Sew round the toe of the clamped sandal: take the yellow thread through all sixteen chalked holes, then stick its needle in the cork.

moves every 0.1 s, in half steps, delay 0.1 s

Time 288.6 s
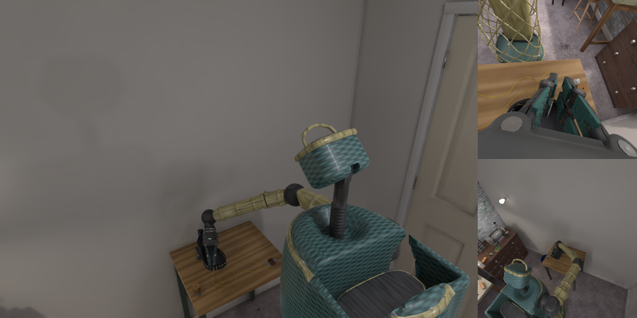C527 R451799540506575434400500491012e561717568

hold
R500502500
hold
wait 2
R499502497
R499506495500502500500
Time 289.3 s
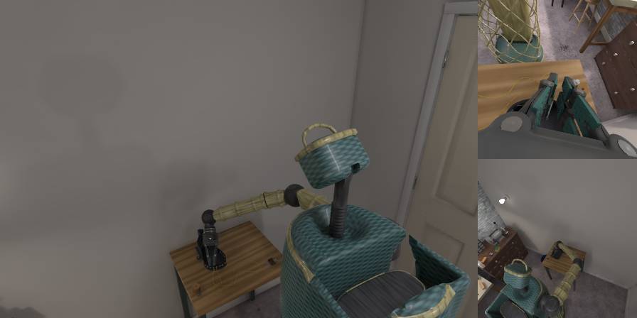C527 R451799540506575434400500491012e561717568

R500510493
R501510494
hold
hold
R500500500501500498488
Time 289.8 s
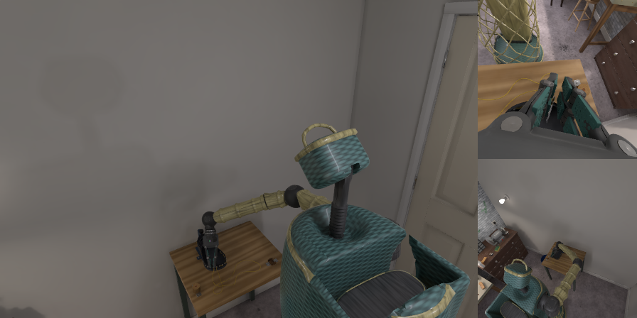C527 R451801539505575434400500492012e561718567

hold
R500498500500500500500
hold
hold
hold
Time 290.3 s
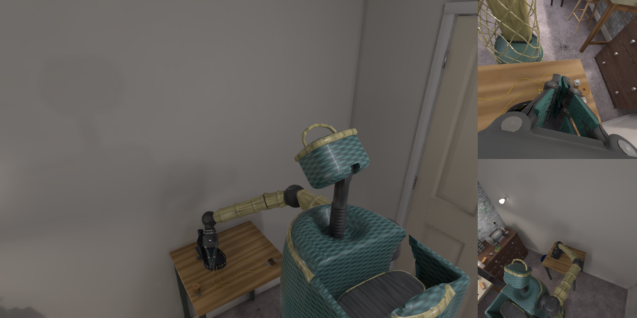C527 R451801539506575434400501492001e561718567

R499498497506496501500
R501496498517490503500
R503494499530478504500
R504492500541468506500
R506492501540456511500
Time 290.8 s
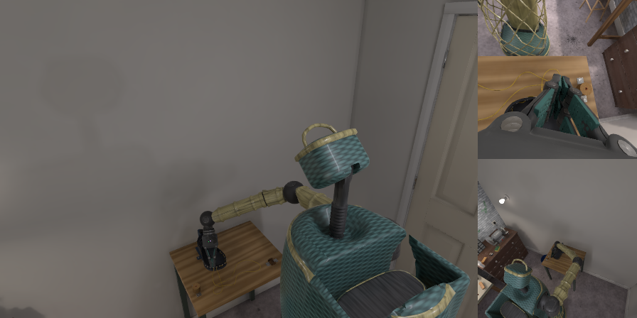C527 R452800539512589455404500474001e558709568

R508494507535448512500
R511498513524442510500
R510498518515438507500
R509502520507434504500
R508500521503434502500
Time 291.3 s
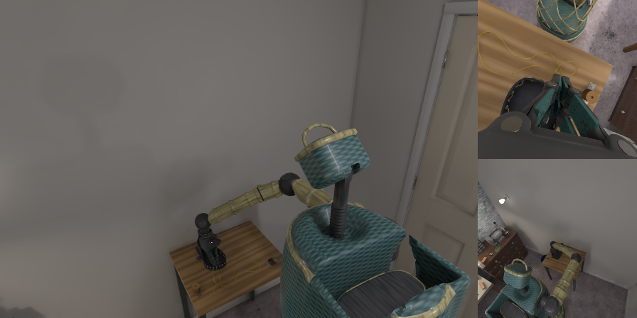C527 R454799544522595480433500426001e553699567

R508502521503434502500
R507502523502436504500
R507502523501434503500
R504500524501434503500
R503500523501434503500
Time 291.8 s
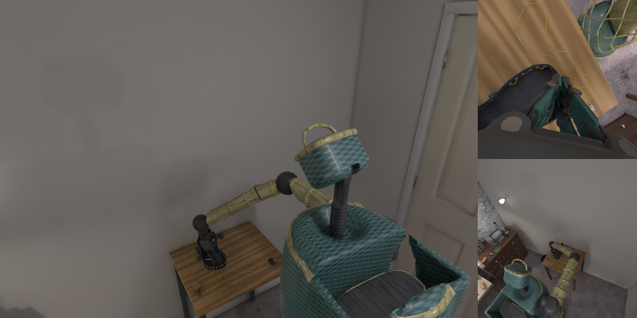C527 R456800550527596496488500401001e550696565

R502500524501434503500
R501500526501434503500
R499500525501436503500
R497502524501436503500
R497502524498434503500
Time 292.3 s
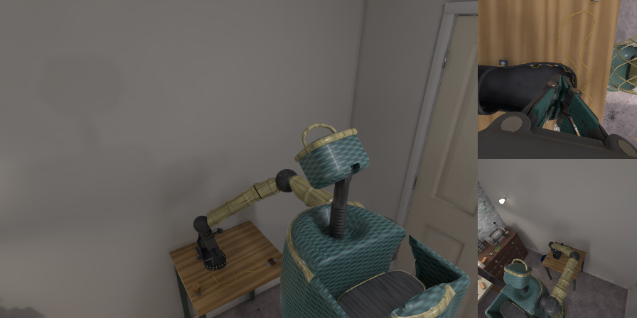C527 R456800557522597512547500412001e550693566

R495500523498434503500
R493500524499434502500
R492502521499436502500
R491506518499436502500e518500509
R493514512499442502500
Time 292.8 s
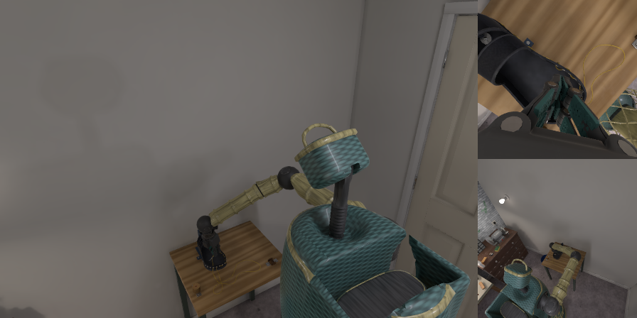C527 R454801563511597520589499454001e554691568

R492522505500452500500
R493520500503468499500
R497512498503482499500
R498506499
hold
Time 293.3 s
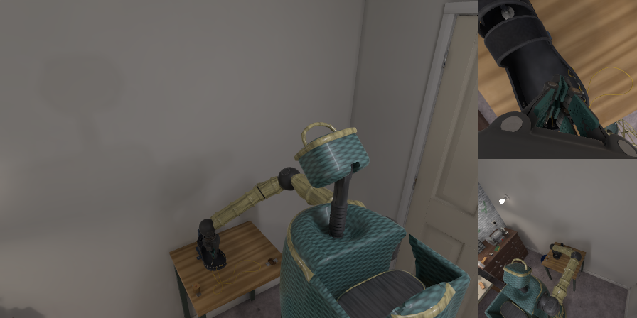C527 R453805563507597523597499474001e554692568

hold
hold
hold
R501500498
R500500496
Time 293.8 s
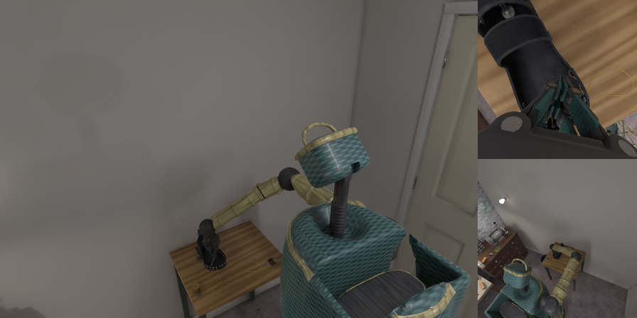C527 R453805563507597523597499474001e554692567

R500500493
R499500490
R498500492
R498500492
R498500492
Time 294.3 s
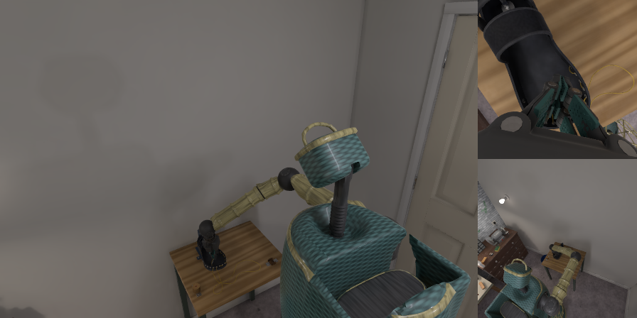C527 R452805560507597523597499474001e553692567

R496502491
R497502489
R497500489
R497500489
R497502489499500502500
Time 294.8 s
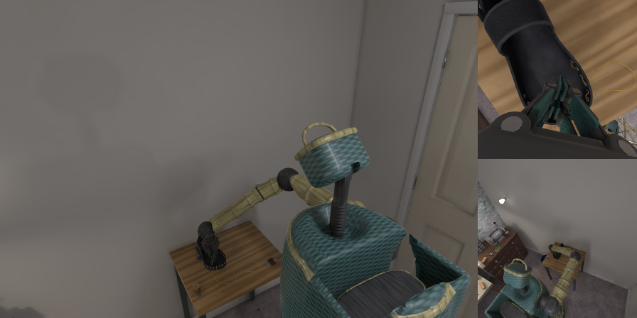C527 R452805558507597523597499474001e552692567

R497502489
R496502491497500501500
R497502489
R497502489497500501500
R497502489497500501500
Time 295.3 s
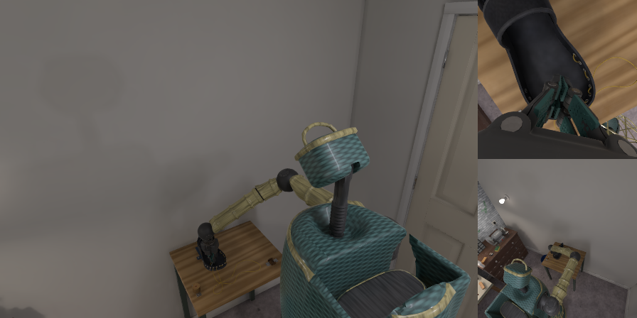C527 R451806555506598521597500474001e551693566

R496502491497500501500
R496502491497500501500
R497502489
R497502489497500501500
R497502489
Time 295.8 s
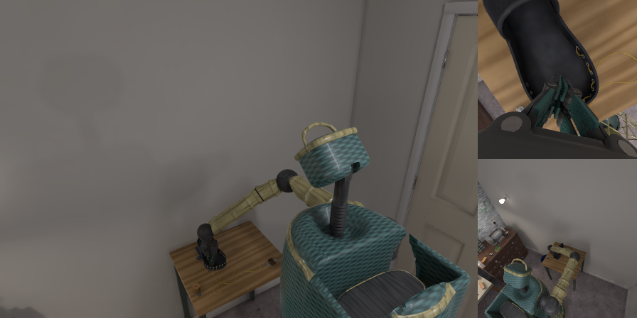C527 R450807553506598518597499474001e551694566

R498500492
hold
hold
hold
R500500500500500500510
R500500500500500500506
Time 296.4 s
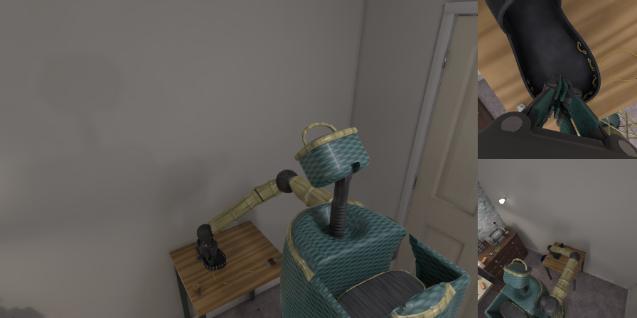C527 R450807552505598518597499474008e551694566

hold
hold
R500494500
R502482501
R502474501
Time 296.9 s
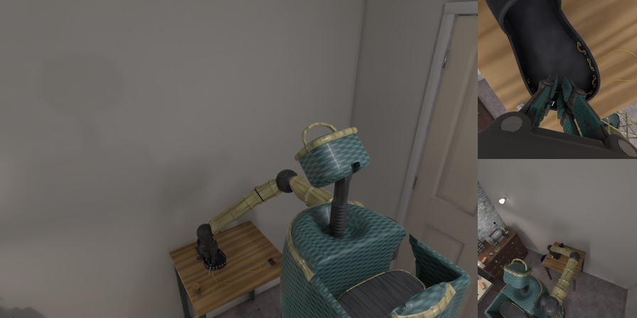C527 R450804552505598518597500474012e551693566

R500472500
R500478500
R499488502
hold
hold
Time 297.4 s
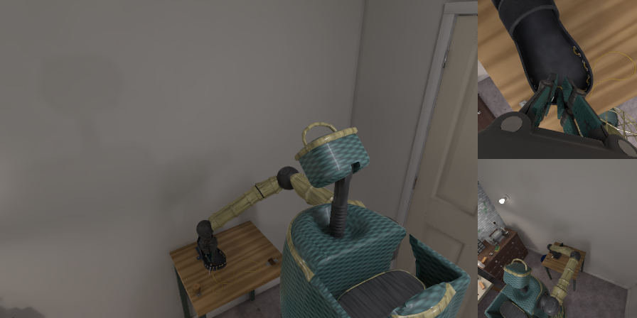C527 R450801552505598518597499474012e552691567

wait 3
R499498490
R495498478497502501500
R488498458
R483500443497502501500
R479500434497502501500
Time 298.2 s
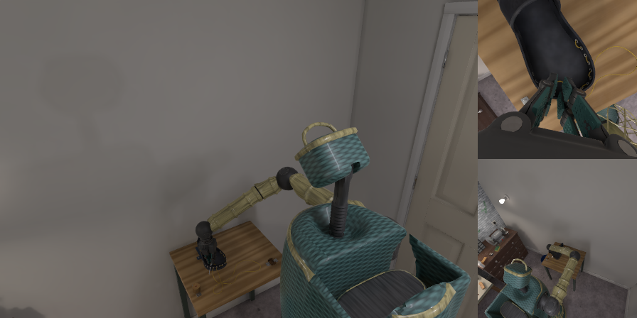C527 R448801546505598517596500473012e549691565

R481504435497502501500e474518484
R488522455497502501500e484526488
R495542481
R498546499
R502544501
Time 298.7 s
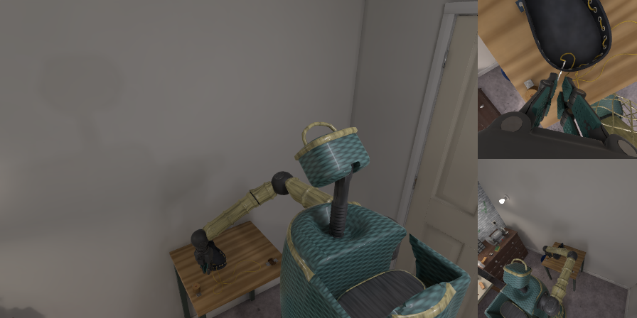C527 R445808534505599515596499471012e544697561

R501526505
R502514504
R501504503
hold
R500500500500500500488
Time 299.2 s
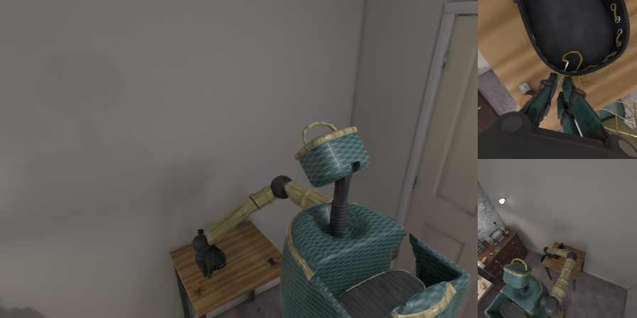C527 R445812535505599515596499471012e544700561

hold
hold
hold
hold
hold
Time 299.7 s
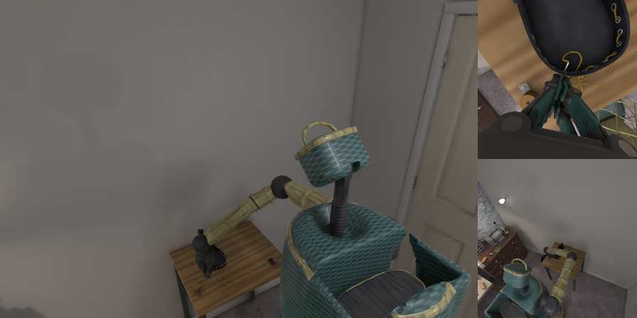C527 R445812535505599514596499471001e544700561

hold
R499496497488500504500
R497494493477500507500
R498494492471500508500
R497496486473500509500
R495498485476500509500
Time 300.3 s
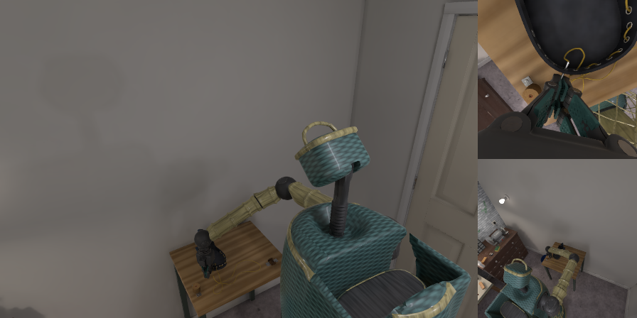C527 R445811534499600496596500471001e551705565

R494502482480500506500
R494504482488500504500
R494504482493500503500
R494502480492500505500
R493498477489502507500
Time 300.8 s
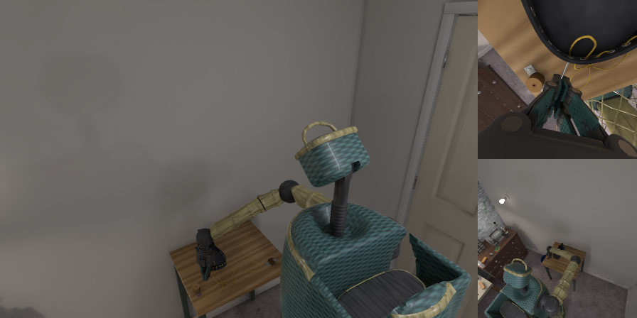C527 R443811528494598483596501471001e554710566

R489492465485504510500
R483486447480506514500
R475472429472506518500
R473452418468508522500
R468424418463510527500
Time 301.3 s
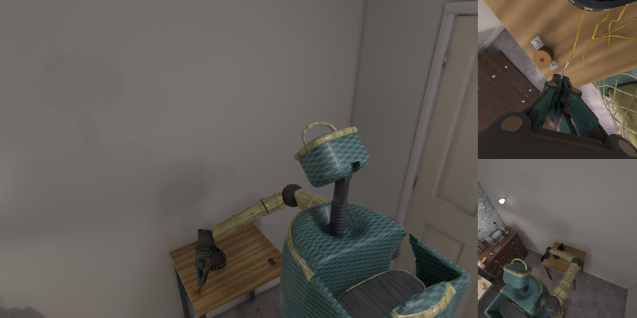C527 R437803511478590463593508464001e560717566

R466402416459512533500
R466384428458516535500
R468376441459516533500
R470368456461518533500
R474364466464518532500e541538502
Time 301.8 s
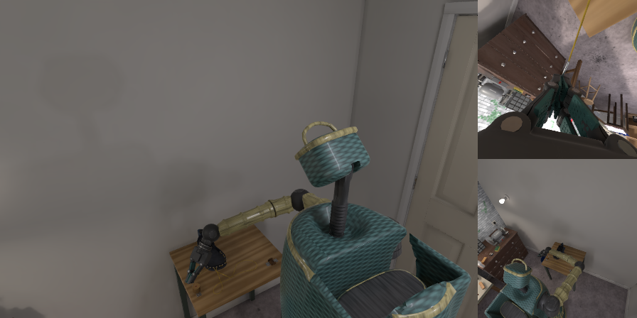C527 R429775496450565442584518448001e571726568

R479360478466518529500e535532500
R482360484467518527500
R483360490469518524500
R487358494469518521500
R491358499471516517500
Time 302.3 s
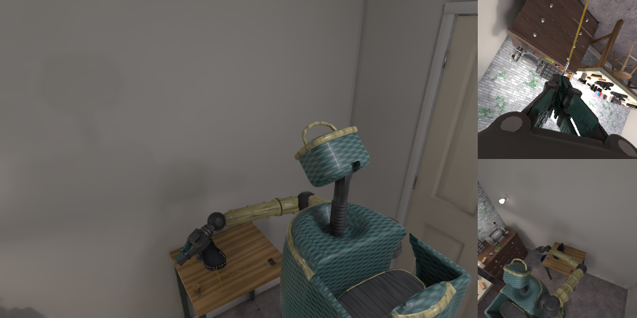C527 R424738492429534438569518430001e577729569

R495358504472514516500
R499358506474512517500
R504360509473508514500
R506360513474506512500
R508360514475504511500
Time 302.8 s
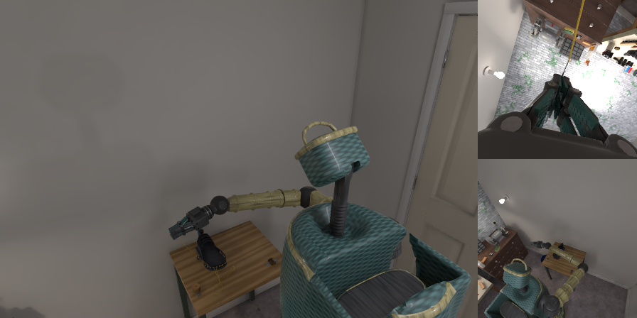C527 R424697495420508441560506420001e579722572

R511360516474502508500
R512362519474500508500
R514362520475500506500
R513364522475500506500
R514364523476500504500e493460508
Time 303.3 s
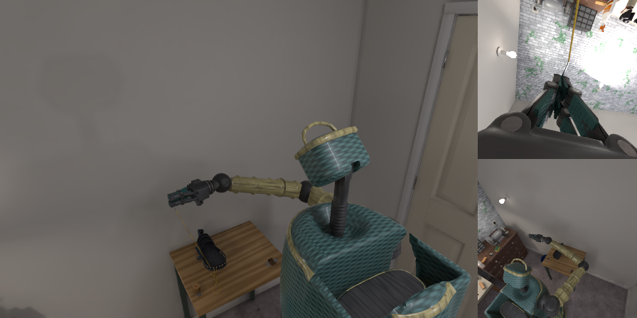C527 R427660500420490441559491420001e577714574

R514366523476498504500e495452509
R514364523477500503500e490436508
R513366524478500501500e493434508
R511364525477502500500
R511366525478502498500
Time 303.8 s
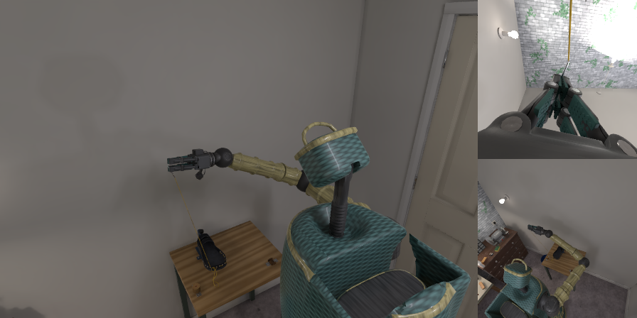C527 R430628507420480444559476423001e576696576

R512364523478504498500
R512366523479504496500
R509368527480506495500e522378499
R508368526480506495500e527368493
R508368526478506494500
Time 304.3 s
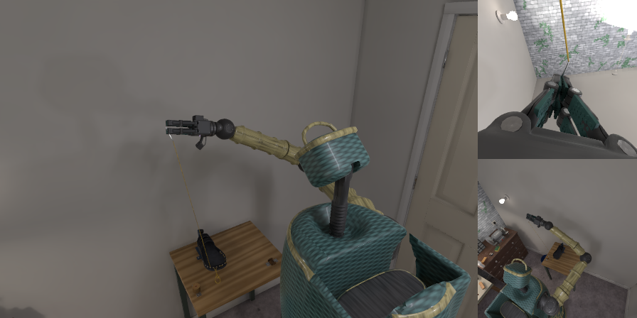C527 R433589515416472453555458428001e579667576

R509368524478508494500
R508368526479508492500
R508372529481508493500
R508380529483508494500
R506392525483508494500
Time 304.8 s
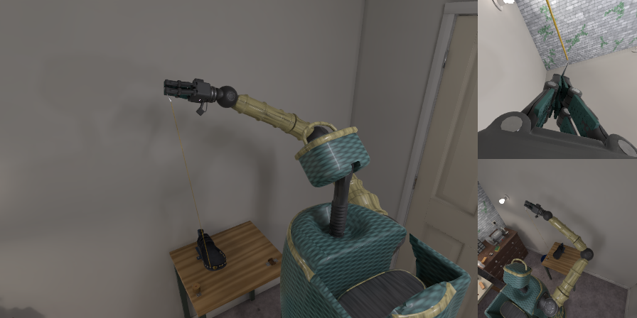C527 R435556523412471463547442433001e585637569

R506410518484506495500
R505430510488506497500
R503454507492504498500e513454478
R502474504e510472487
R498492503
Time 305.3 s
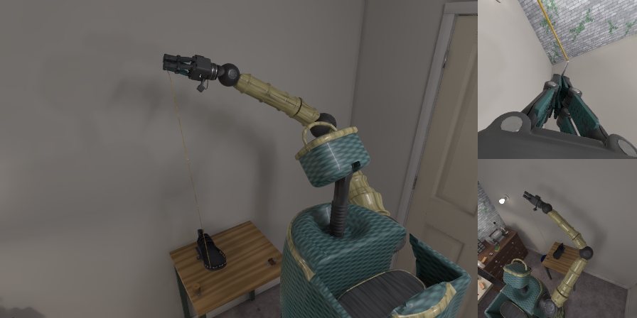C527 R436542525410471468543437436001e588622563

hold
hold
hold
R500514500502500497500
R501536505505500491500
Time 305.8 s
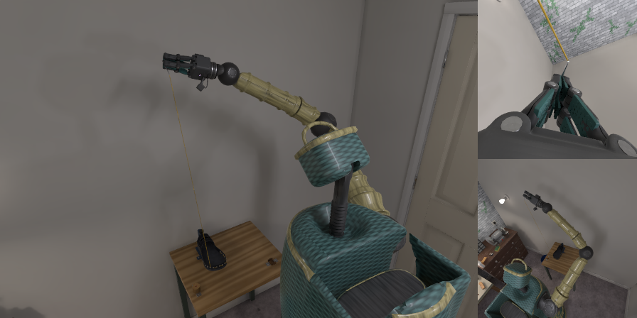C527 R436543525410472468543437436001e588622563

R502570513514498485500
R501600517520498479500
R499620521524498472500
R500624519529500468500e529512510
R506626513530502467500e538494502
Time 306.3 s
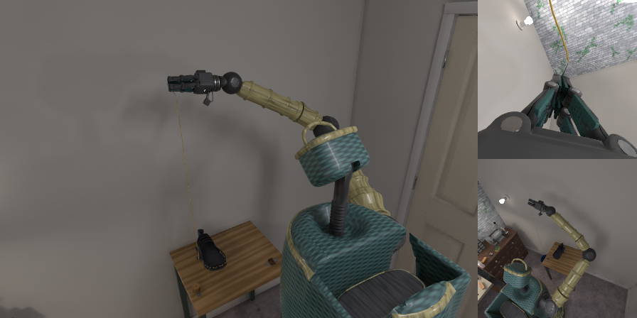C527 R436573531407500464529443423001e594629568

R514624511531504465500e547480496
R528624508531508465500
R542620507529512468500
R557616506525516471500
R566610507522520471500
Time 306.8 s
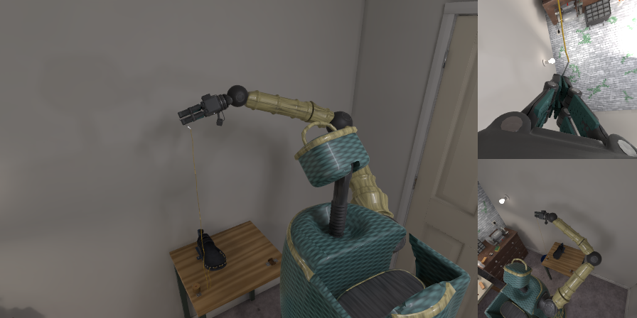C527 R445603533408531476509457410001e612621565

R568608515518522474500
R567608524515526479500
R565608535510528483500
R563608543508530484500
R559606550505532484500
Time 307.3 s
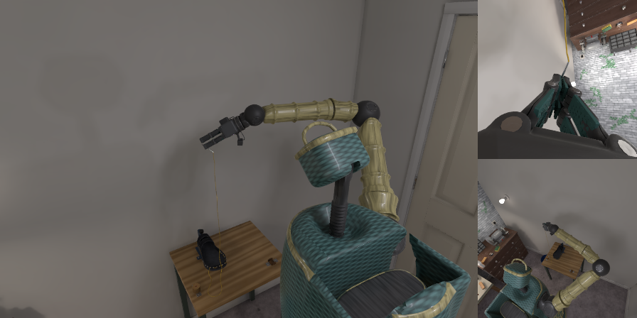C527 R464632540413548502480469407001e633607554

R554606558504536486500
R548606564504538486500
R543606568507538485500e497470475
R540606569510538483500e481482489
R541606572514540481500e467488496
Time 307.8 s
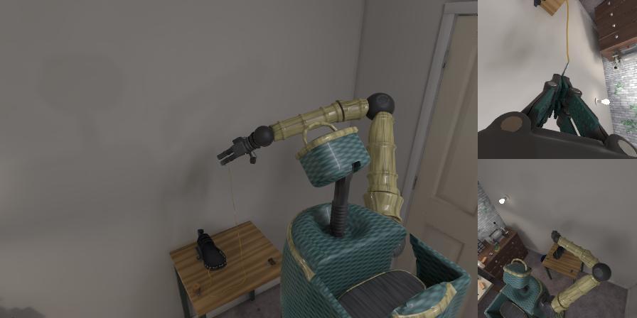C527 R479664560427558536444480419001e637599546

R542604570519542481500e454492503
R543606564521544480500e439496508
R538610553523544481500
R529618541523544481500
R512624514519544484500
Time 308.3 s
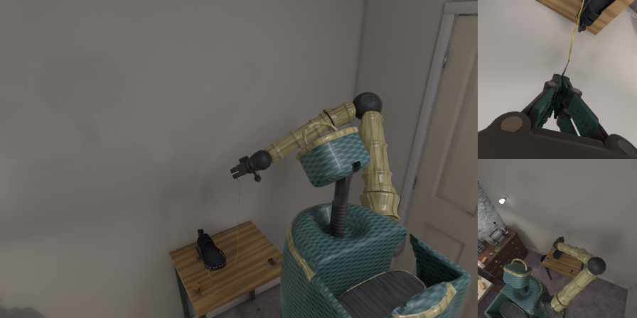C527 R489690574454558567419502442001e620599549

R494626487514544488500
R480620464509542494500
R470614449499540497500
R467612438486540503500
R463608433477538507500
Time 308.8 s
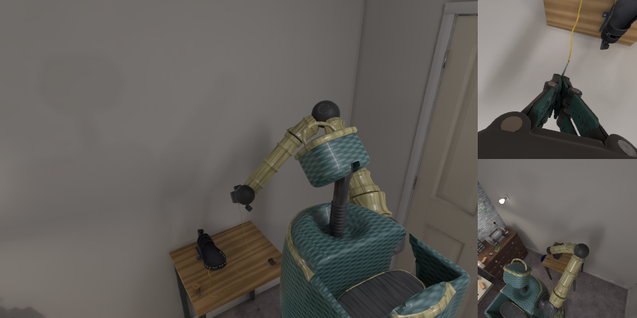C527 R485721565485558580403508477001e580610552

R462602435468536511500
R464600440461534514500
R464598448456532515500
R464594455455530517500
R461592460453530516500
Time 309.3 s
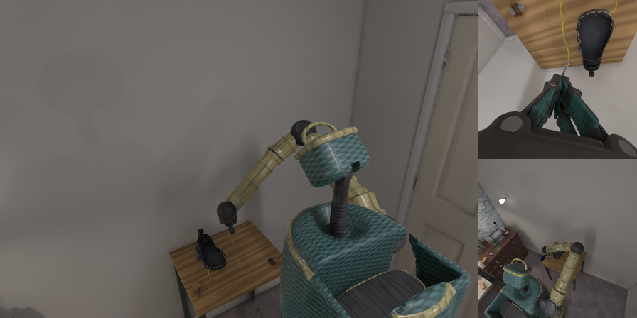C527 R474750549500584555401492512001e565634561

R459592463453530516500
R452592466451528515500
R449594472451528515500
R444596477451528515500
R439598484452528513500
